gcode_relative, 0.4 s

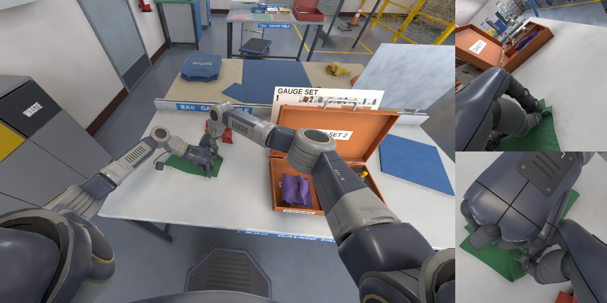R 535 105 24, -3 -34 -94, 9 94 -34, 0, tips 15 43 123, 24 47 124, 8 51 125, -10 43 56, -22 42 51. L 449 116 25, -3 -34 -94, 9 94 -34, 0, tips 15 -36 125, 24 -46 124, 7 -47 126, -10 -43 56, -22 -41 51. Base. Head 5 52. Camera 109 8 606, 61 5 -79, 9 -100 0

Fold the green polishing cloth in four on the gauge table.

T1 G91 G1 X0.3 Y-2.2 Z0.4
T2 G91 G1 X-0.3 Y-2.7 Z0.4 A0.0 B0.0 C0.0 S0.5
